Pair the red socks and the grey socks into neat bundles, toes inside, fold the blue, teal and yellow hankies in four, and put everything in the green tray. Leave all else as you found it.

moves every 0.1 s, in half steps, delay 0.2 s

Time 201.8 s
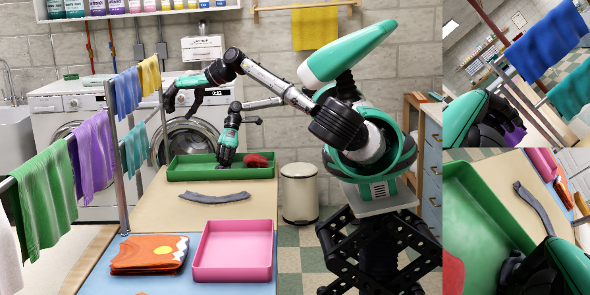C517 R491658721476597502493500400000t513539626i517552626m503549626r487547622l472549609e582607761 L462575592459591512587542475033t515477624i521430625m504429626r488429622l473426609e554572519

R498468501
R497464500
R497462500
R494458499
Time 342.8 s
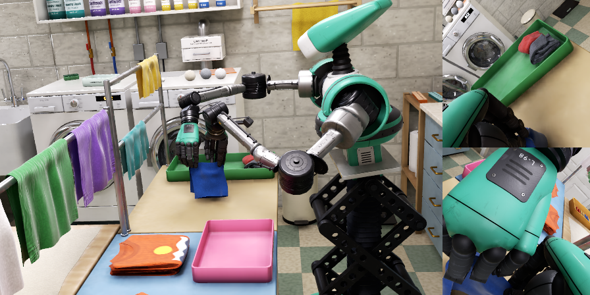C517 R464630659500600500492500400000t516536625i517551625m504549624r487547622l473549610e522586743 L485631657487599501491500400000t514458624i523448626m503447626r487451622l473451609e536618577

R502466537499502498500 L503466533
R500470541 L504472540
R499476547500502500500 L504476543
R499482544 L503482542500502500500
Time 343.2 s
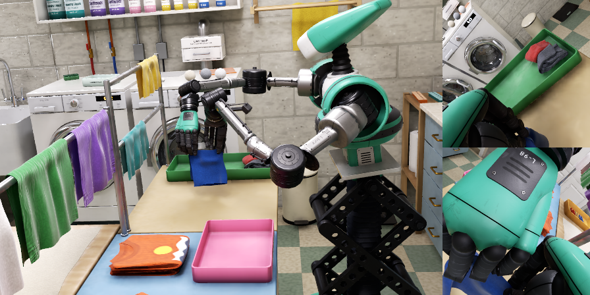C517 R464623665500600500490500400000t516536625i517551625m504549624r487547622l473549610e523584748 L485624662487599501490500400000t514458624i523448626m503447626r487451622l473451609e531615582

R500486538 L502484537
R500492526e509490518 L503492526
Re502494506
hold
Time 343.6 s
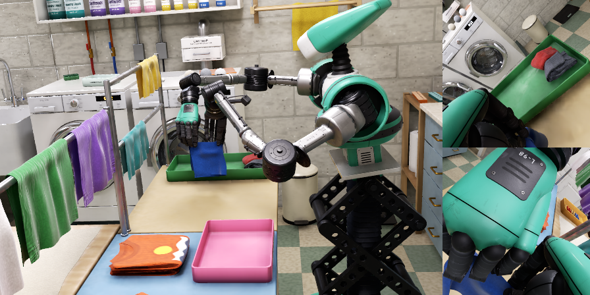C517 R464620673500600500490500401000t516536625i517551625m504549624r487547622l473549610e525583754 L485620670487599501489500401000t514458624i523448626m503447626r487451622l473451609e527613588

hold
hold
hold
hold
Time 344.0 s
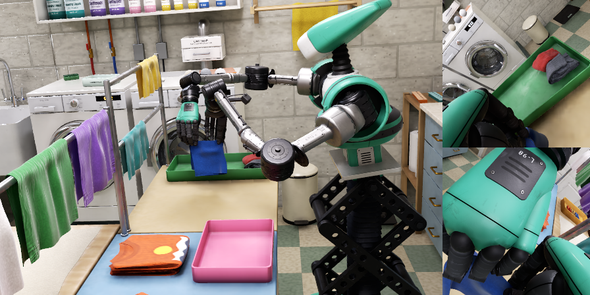C517 R464620674500600500490500401000t516536625i517551625m504549624r487547622l473549610e525582754 L485620671487599501489500401000t514458624i523448626m503447626r487451622l473451609e527613588

hold
R498500501
hold
hold
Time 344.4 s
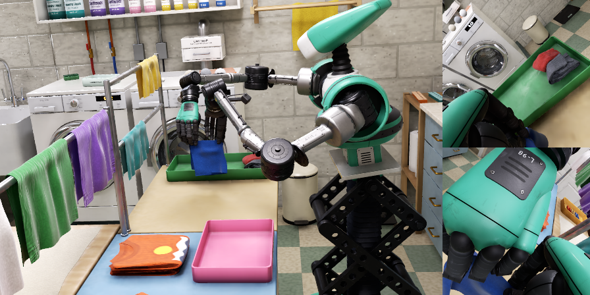C517 R464620674500600500490500401000t516536625i517551625m504549624r487547622l473549610e525582754 L485620671487599501489500401000t514458624i523448626m503447626r487451622l473451609e527613588

hold
L502500499
hold
hold
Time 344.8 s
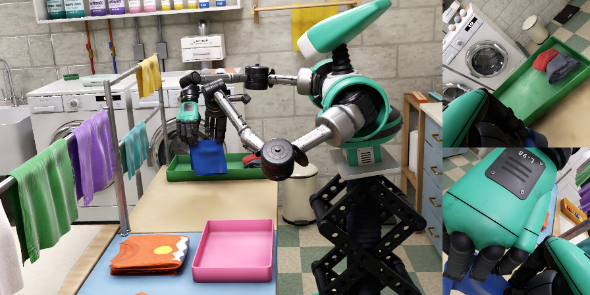C517 R464620674500600500490500401000t516536625i517551625m504549624r487547622l473549610e525582754 L485620671487599501489500401000t514458624i523448626m503447626r487451622l473451609e527613588

hold
hold
hold
hold
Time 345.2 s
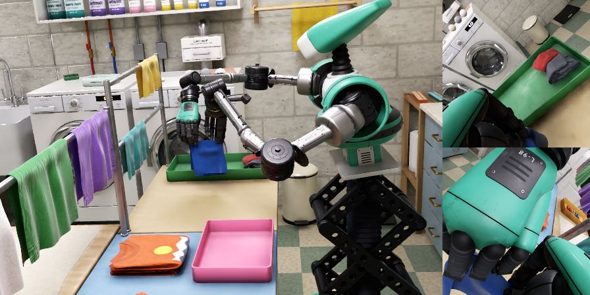C517 R464620674500600500490500401000t516536625i517551625m504549624r487547622l473549610e525582754 L485620671487599501489500401000t514458624i523448626m503447626r487451622l473451609e527613588

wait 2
R493498516 L495500517
R488498536 L490500536502500499500
R482498551502502499500 L486498550
R481498559 L484498557503500500500
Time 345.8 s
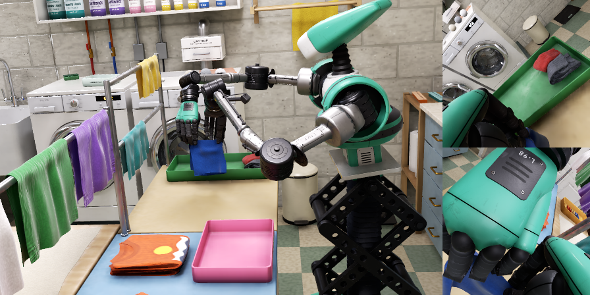C517 R463619677500600500490500401000t516536625i517551625m504549624r487547622l473549610e525583755 L484620674488599502489500401000t514458624i523448626m503447626r487451622l473451609e526613591

R479498563504500499500 L483498562504500499500e482488545
R478500569506500501500 L483498568504498499500
R479500573507500499500 L484498572506498501500
R480500577507500499500e506492513 L484500577508500501500
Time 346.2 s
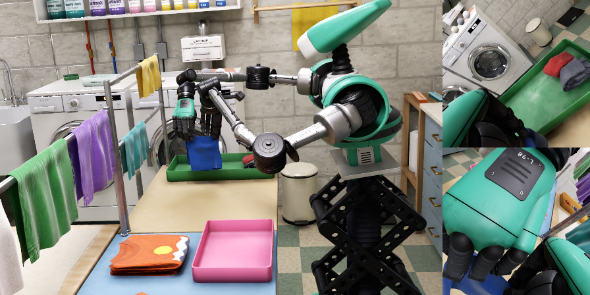C517 R459619689500600502489502401000t516536625i517551625m504549624r487547622l473549610e527583758 L480619686488599504489503401000t514458624i523448626m503447626r487451622l473451609e522610600

R481500582507500499500e511490517 L485500581510500500500
R482500583510500500500 L487502582510500500500
R485502587510500500500 L489502586510500500500
R486506588512500498500 L490506587510500500500
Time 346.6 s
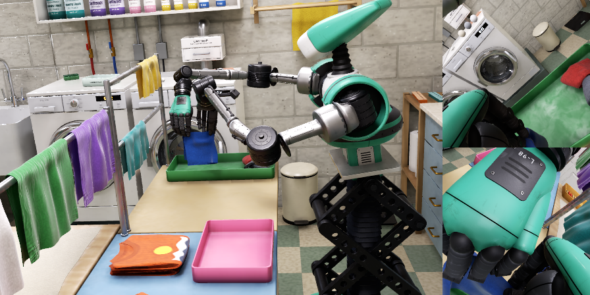C517 R456619706501600508490508401000t516536625i517550625m504549624r487547622l473549610e528581762 L477619703489599509489508401000t514458624i523448626m503447626r487451622l473451609e519609613

R486512588514500499500 L490510587513498500500
R488516587516500500500 L492516586516498500500
R490518583517500499500e505494506 L495520581517500499500e505502547
R494520576517500499500e504494505 L499522575517500499500e503496536
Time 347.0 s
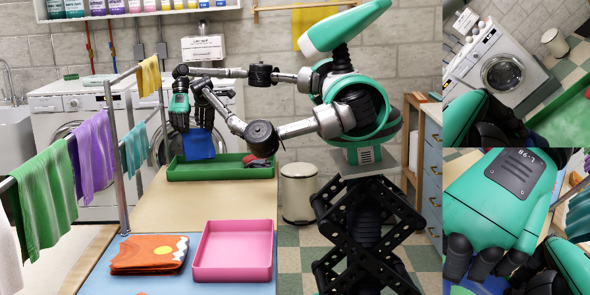C517 R453621724502599516490516402000t516536625i517550625m504549624r487547622l473549610e530582764 L474621721489598517490516402000t514458624i523448626m503447626r487451622l473451609e519608626

R497524567517500499500e504498505 L503526567519500498500e503494523
R500530561519500498500 L506530559519500498500e503498516
R501538553519500498500 L507538551519498498500e503506510
R504544546519500498500 L507544543519498498500e505512506
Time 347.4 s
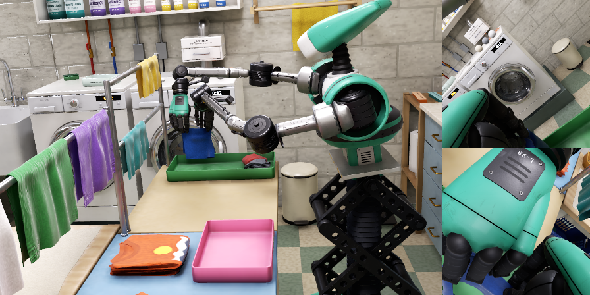C517 R453626738503596528490528405000t516536625i517550625m504549624r487547622l473549610e531581765 L474626735491595529489528405000t513458624i523448626m503447626r487451623l473451609e520606633

R502542537517498499500 L506542536519500498500e507514505
R504538530514498499500 L507540531517500499500e505516506
R501524517510500500500 L505524519e504514502
R501510507
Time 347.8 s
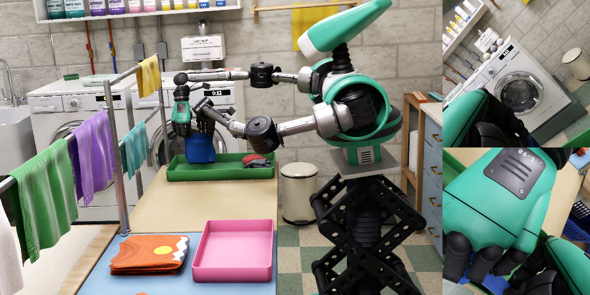C517 R454635747505592539491540409000t516536625i517550625m504549624r487547622l473549610e531583767 L475635744492591541490540409000t513458624i523448626m503447626r487451623l473451609e521608634

L503502500
hold
hold
hold
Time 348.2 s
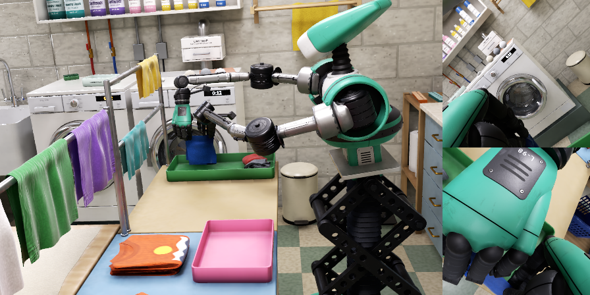C517 R454635747505591540490541409000t516536625i517550625m504549624r487547622l473549610e531583767 L475635744492591541490541409000t513458624i523448626m503447626r487451623l473451609e521609635

hold
hold
hold
R498506494 L503508495
R497512490 L502514490e497502487
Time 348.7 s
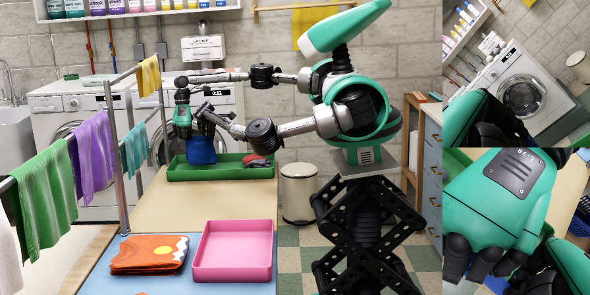C517 R454635747505591540490541409000t516536625i517550625m504549624r487547622l473549610e531583767 L475635744492591541490541409000t513458624i523448626m503447626r487451623l473451609e521609635

R496516485 L500518484e496500483
R497516484 L499518483e497502480
R498518481 L499520480e498508478
R497520477 L501520479
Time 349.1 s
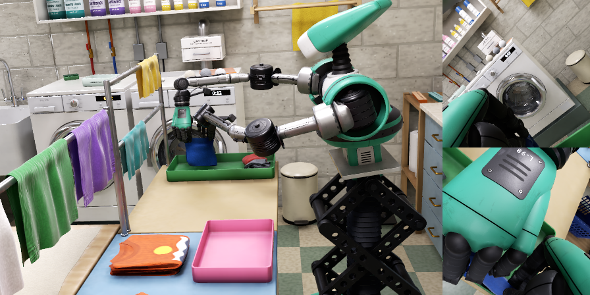C517 R453638745505591540490541409000t516536625i517550625m504549624r487547622l473549610e531584766 L474638742491591541490541409000t513458624i523448626m503447626r487451623l473451609e520609632

R494516474 L500518474
R495516471 L500518472
R496516470 L498518468
R497518467 L498518468
